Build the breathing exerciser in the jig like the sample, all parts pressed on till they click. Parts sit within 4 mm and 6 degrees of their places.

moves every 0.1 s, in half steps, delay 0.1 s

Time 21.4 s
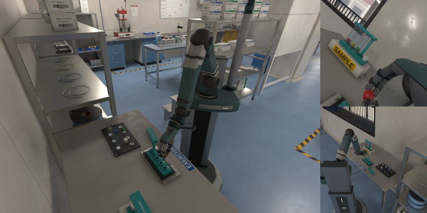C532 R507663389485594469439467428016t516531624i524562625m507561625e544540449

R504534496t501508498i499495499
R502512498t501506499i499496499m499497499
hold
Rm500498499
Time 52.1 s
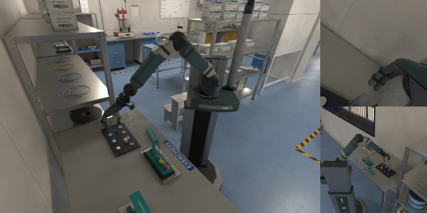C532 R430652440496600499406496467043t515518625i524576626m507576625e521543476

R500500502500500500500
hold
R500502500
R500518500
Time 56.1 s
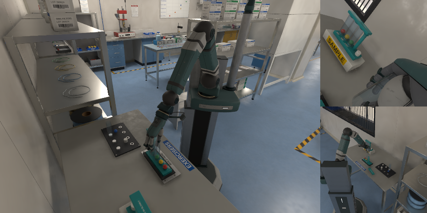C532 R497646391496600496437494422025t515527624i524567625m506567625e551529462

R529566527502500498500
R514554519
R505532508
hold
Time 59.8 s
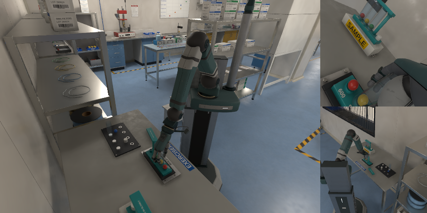C532 R502665396497600496437495422041t515519625i524575625m506575625e545536455

R500418502
R498418500
R496422502498502500500
R484434516496506502500
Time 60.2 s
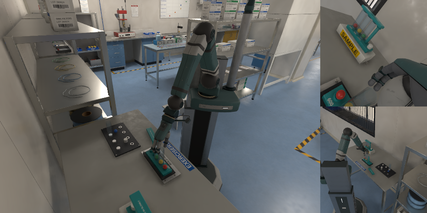C532 R502648396497600496437495423043t515518625i524576625m506576625e553527465

R467446532493510507500
R449462550485516514500
R434476562480520518500
R423488569480522522500
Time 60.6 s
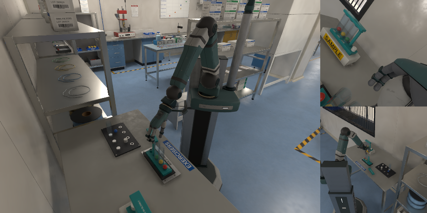C532 R492639405487598487430482431043t515518625i524576625m506576625e555524473

R417496571482524522500
R413504572486524520500
R411508570490524515500
R407510569495524509500
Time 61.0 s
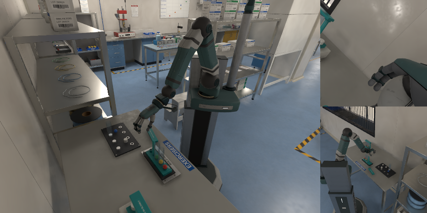C532 R474639419472594480423465446043t515518625i524576625m506576625e548525475

R405512567498522504500
R405514567502522500500
R407516567502520498500
R405516567505520491500
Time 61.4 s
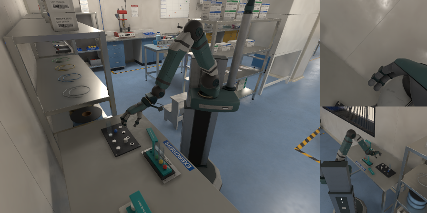C532 R455642432469594484416465459043t515518625i524576625m506576625e538529477

R403516565506518485500
R403516565510518479500
R405518565511518475500
R406522563509516473500
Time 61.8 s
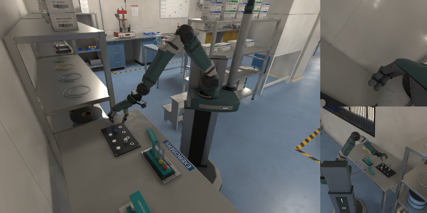C532 R435646445481598494407480469043t515518625i524576625m506576625e528535480

R412524560507514475500
R431526548506510481500
R454526535503508490500
R478518519
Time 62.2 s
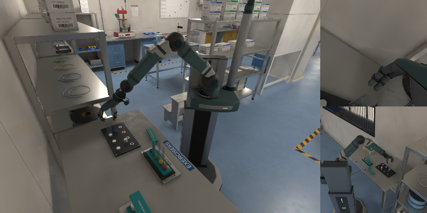C532 R421651455496600499403496477043t515518625i524576625m506576625e518545482

hold
hold
R500500502
hold
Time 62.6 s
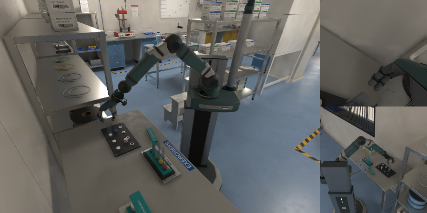C532 R420652456495600499403495477043t515518625i524576625m506576625e517545482

R500500500
R500510500
R500526500
R500544500
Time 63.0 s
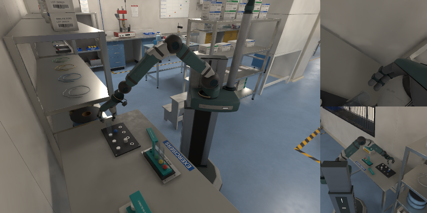C532 R420655456495600499403495477043t515518625i524576625m506576625e516547482

R500554498
R502560498
R500560500
R500554500t500507500i500496500m500496500
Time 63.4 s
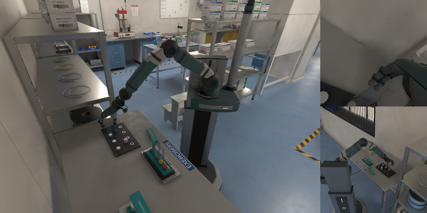C532 R420667456495600499403495477043t515518625i524576625m506576625e511553481

R500544500
R500528500i500496500m500496500
R502514500t500505499i500496500m500496500
R500504500500500500500t500505499i500496500m500496500
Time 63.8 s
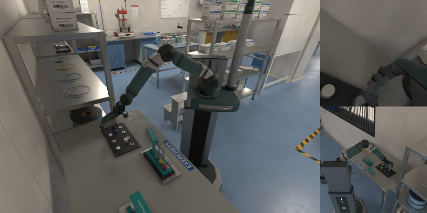C532 R420673456495600499403495477031t515525624i524571625m506571625e508557480

R500500500t500504500i500496500m500496500
Rt500498500i500498500m500496500
Rt500501500i500499500m500499500
Rt501506498i499498499m500499499
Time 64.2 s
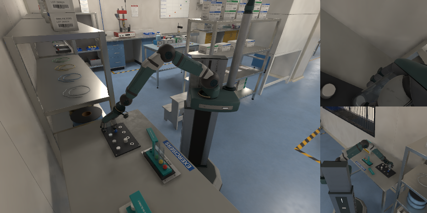C532 R420673456496600499403495477028t515525624i524568625m506568625e508557480

R500490500t501511498i499496499m500498499
R500474500
R509458491500498502500i499495499m500496499
R526454477499494506500i499494499m500495499
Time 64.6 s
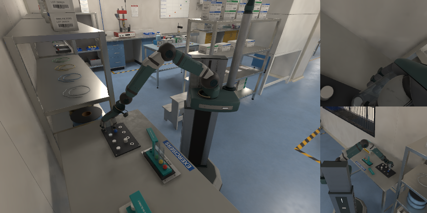C532 R421669455495600499403495477026t515528624i524569625m506569625e510554480

R546454457496490515500t500509498
R562456441492488523500
R571460430491484527500
R574466425491482527500
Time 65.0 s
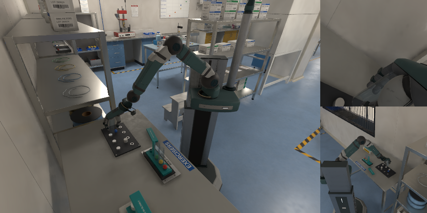C532 R432659444480598493407479469025t515527624i523568625m506568625e519544477

R574470423490482523500
R574472423492482519500
R574474421495480511500
R574476419496480504500
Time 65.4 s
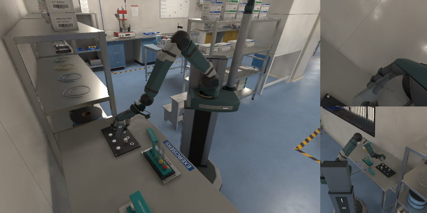C532 R447653428468594485416465458025t515527624i523568625m506568625e528539472

R574476419498480500500
R576478419500480498500
R576480419502478496500
R576480419505478491500
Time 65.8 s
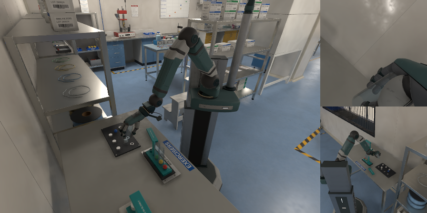C532 R462648412471594480423465447025t515527624i523568625m506568625e536534467

R576482421510478485500
R578482421514478480500
R580484421518478478500
R580486423520478478500
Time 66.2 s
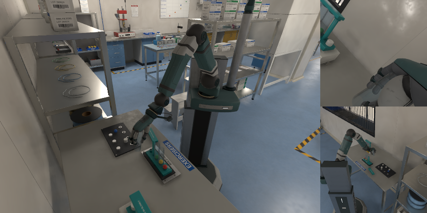C532 R479645396486598487429480432025t515527624i523568625m506568625e545531464

R584492426518478482500
R589498434515478486500
R589506450509480491500
R581516471504484496500
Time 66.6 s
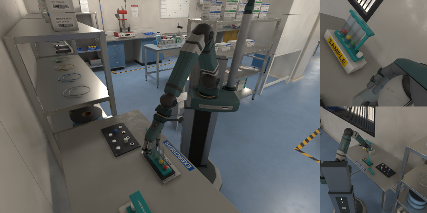C532 R497645384497600497439496421025t515527624i523568625m506568625e550530460

R564532495500490498500
R546550519
R529558529
R515556525
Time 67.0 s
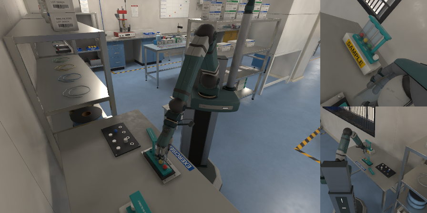C532 R507654386498600497443496418025t515527624i523568625m506568625e551532457

R506540515
R501520506
hold
hold
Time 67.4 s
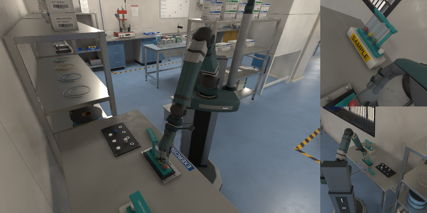C532 R507659388498600497443496418025t515527624i523568625m506568625e549534455

hold
R500510500
R500522502
R500530502500500500500
R500530500
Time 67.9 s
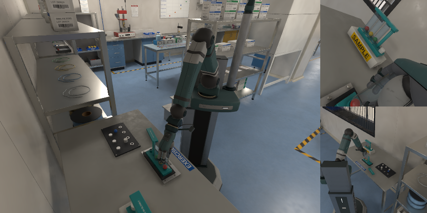C532 R508662388498600497443496418025t515527624i523568625m506568625e548536453

R500528500
R500524500
R500514500
hold
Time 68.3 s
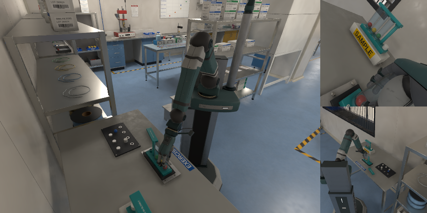C532 R508668388498600497443496418025t515527624i523568625m506568625e546539450

hold
Rt499509497i500496499
R500500500
R500506500
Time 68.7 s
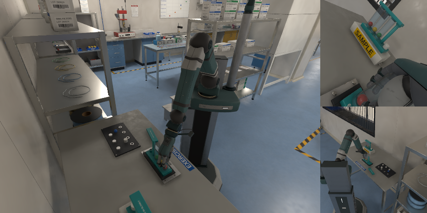C532 R508668388498600497443496418025t514527624i524568625m506568625e546539450

R500514500
R500522500
R500528500500500500500
R500534500t502509499
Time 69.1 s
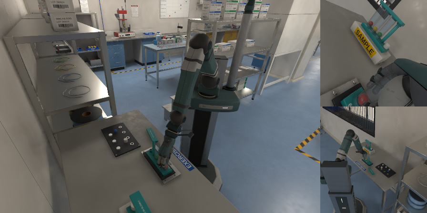C532 R507670388497600496443495418025t513527623i524567625m506568625e545541448

R500536500
R500536502
hold
hold
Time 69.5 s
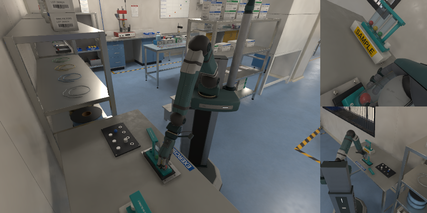C532 R507671388496600494443493418025t513526624i524566625m506567625e544542447

R500518504
R500504504t502508498m500498499
R500502502t501502500i500499500m500499500
R500500502t500498500i500501500m500501500
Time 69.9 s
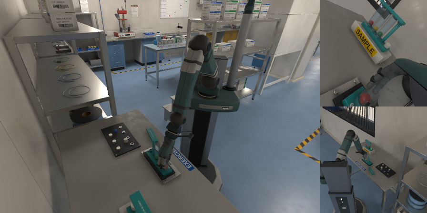C532 R507671388497600496443495418026t513527624i524567625m506568625e545541448

Rt500496500i500503500m500502500
R498496502t500494500i500504500m500504500
R498474500t501493500i500507500m500507500
R498448500
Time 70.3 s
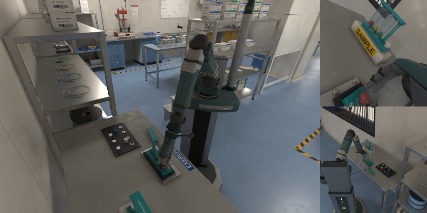C532 R507669388497600496443495418036t513521624i524572625m506572625e546539449

R500426502t502497500
R500418502m500501500
R500418502
R496424504498502500500
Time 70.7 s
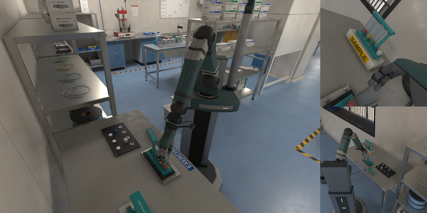C532 R507652388497600496443495418043t515518624i524576625m506576625e552530459

R484436520494508501500
R468448536488516503500
R452466554483522508500
R441482565479526510500t500505500i500495500m500495500
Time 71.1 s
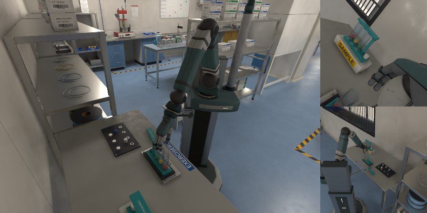C532 R501641395494599488435487425043t515518624i524576625m506576625e556525468

R433496570477528511500
R429506572477530511500m500495500
R424516575481532508500t500502500i499499500m500499500
R418524577485532506500t500506499i499497500m500498499
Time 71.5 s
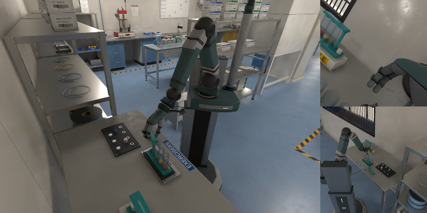C532 R487641409483595475422472444033t515523624i524571625m506571625e551525472

R418534577486532502500t500501500i500499500m500499500
R418540575486532500500t500503500i500498500m500497500
R418546573490532497500t500499500m500500501
R420550573493530493500t500498500i500501500
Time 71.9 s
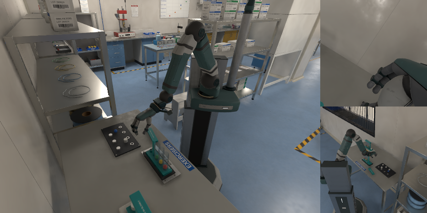C532 R470649423477593470411468466028t515526624i524569625m506569625e539531472

R421556571497528488500i500501500m500501500
R423562569498528484500
R427568564498526482500
R434570558500522484500
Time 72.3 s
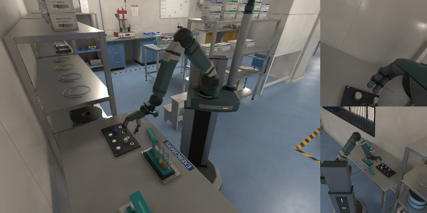C532 R455662437482594472404477486031t515523624i524570625m506570625e525540474

R452564543499516488500
R471552529499510494500
R488530515
R495510509500502500500
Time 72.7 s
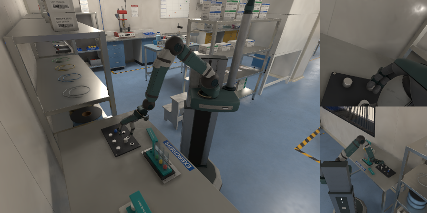C532 R448672443485595473402483494031t515523624i524570625m506570625e517548474

hold
R500500502
hold
hold
R500516500
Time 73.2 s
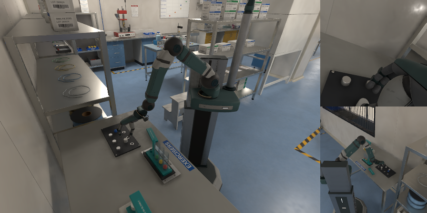C532 R448673443485595473402483494031t515523624i524570625m506570625e517548475

R500532500
R500538500
R500534500t500504500i500496500m500495500
R502520500
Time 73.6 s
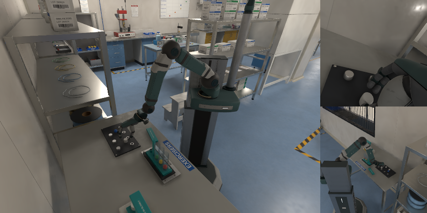C532 R448680443485595473402483494030t515524624i524569625m506569625e513553473

R500508500i500496500m500495500
Rt500503500i500496500m500495500
Ri500496500m500495500
Rt500503500i500496500m500495500
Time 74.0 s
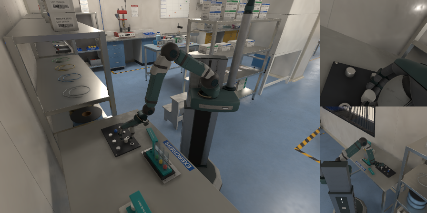C532 R448681443485595473402483494020t515528624i524564625m506562626e513554473

Rt500498500i500495500m500501500
R502498500t500501500i500499500m500499499
R504482500t500506499i500499499m500497498
R511464495500498502500t501511498i499498499m500494498
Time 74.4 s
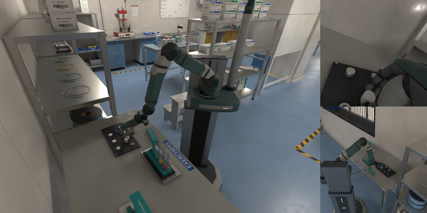C532 R448679443485595473402483494019t515527624i524562625m506561625e513553473

R534452480498494504500t500506498i499499499m500497499
R561452465497488506500t500506498i499497499m500497499
R577458451497484506500t500507498m500496499
R586468444498482504500t501509498i500496499
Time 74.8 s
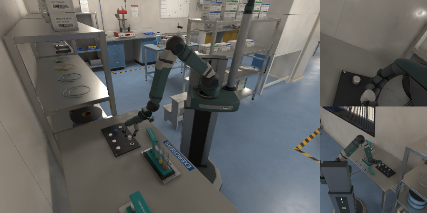C532 R459670437483594470403479487018t515529624i523562625m507561625e522544472

R592480440498480500500t501510498m500495498
R592488438500478498500t501511498i499495499m499494498
R592496438502478496500t501511497m499494497
R586500440503478494500t501512497i499493498m499493497
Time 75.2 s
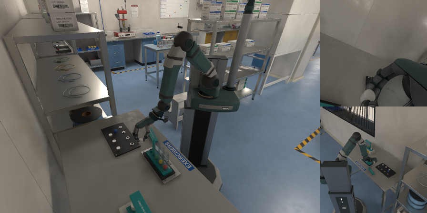C532 R478666425488594468406479473017t516529624i524562625m506560625e530539466

R567510452503482494500
R546514465502488496500t500512497
R526512481502494498500
hold
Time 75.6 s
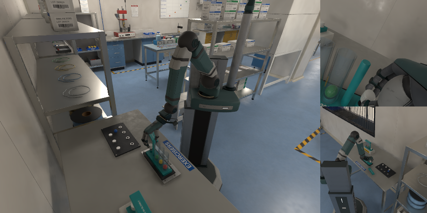C532 R488669418494595469409482463016t515529624i524561625m506560625e533539461

R502502498500500500500
hold
R500502498
R498512498
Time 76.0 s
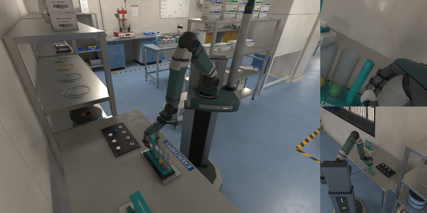C532 R488669418494595469409483463016t515529624i524561625m506560625e533539461

R496524498
R496530498
R498528500t501510498i499496499m500495499
R500518500t500503500i500499500m500498500
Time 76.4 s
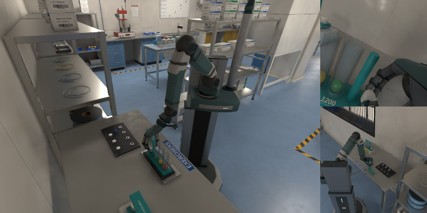C532 R488674418494595469409483463017t515529624i524561625m506560625e530544458

Rt500499500i500501500m500501500
R500502500t500497500i500503500m500503500
Rt500495500i500505500m500505500
R500502500t500493500i500509500m500511500
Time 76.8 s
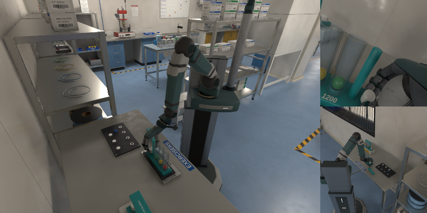C532 R488675418494595469409483463022t515526624i524565625m506563625e529545458

Rt500493500i500507500m500509500
Rt500493500
R500500500t500494500m501501500
R502486500t500495500
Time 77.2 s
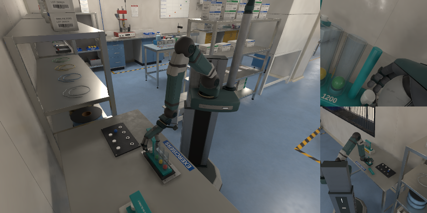C532 R488675418494595469409483463035t515521624i524571625m506572625e529545458

R502470502t500496500
R496464500504496502500t500501500
R489472495507494505500t500504500
R478488486507494505500
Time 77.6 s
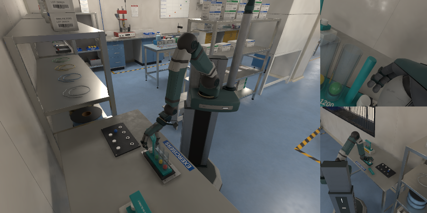C532 R487669417493596472410482461037t515520624i524572625m507571625e533540461

R472500481507494505500
R478510486
R491516495
R500518500500500500500
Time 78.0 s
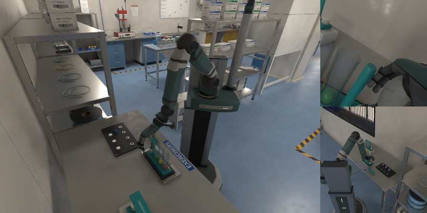C532 R483670415492596474411481458034t515522624i524572625m507571625e531541460

R502524500
R500532498
R498536498t499498501
R496536498t499497502
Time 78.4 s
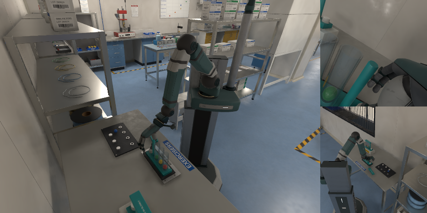C532 R484671415493596474411482458031t516526622i524572625m507571625e531542459

hold
Rt498494503
Rt498493503
R493532495t497492504
R493516495t497491503
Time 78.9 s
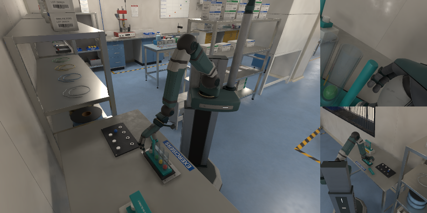C532 R484671416493597475411483458030t516526623i524572625m507571625e531542459

R496496496t497491503
R498478498t498491502
R500462502
R501460510498500504500t501502499
